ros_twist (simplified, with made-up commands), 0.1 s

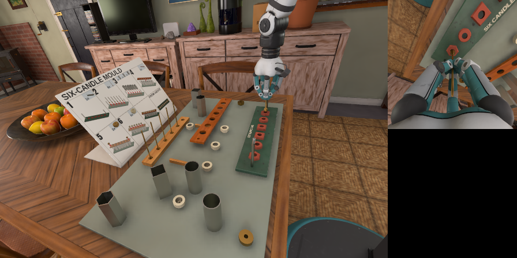R 465 -189 108, -1 0 -100, 99 -12 -1, 0, tips 0 -7 148, 8 -2 147, 5 7 148, -3 7 151, -8 -1 147. Base. Camera 275 525 455, 52 -64 -56, -82 -56 -12

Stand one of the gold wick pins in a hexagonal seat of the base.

twist: {linear: {x: 0.003, y: -0.001, z: -0.003}, angular: {x: 0.00, y: 0.00, z: 0.00}}
gripper: {position: 0.000}
thumb: {thumb_x: 0.000, thumb_y: 0.000, thumb_z: 0.000}
index: {index_x: 0.000, index_y: 0.000, index_z: 0.000}
middle: {middle_x: 0.000, middle_y: 0.000, middle_z: 0.000}
ring: {ring_x: 0.000, ring_y: 0.000, ring_z: 0.000}
little: {little_x: 0.000, little_y: 0.000, little_z: 0.000}
cmd_vel: {linear: {x: 0.000, y: 0.000}, angular: {z: 0.00}}
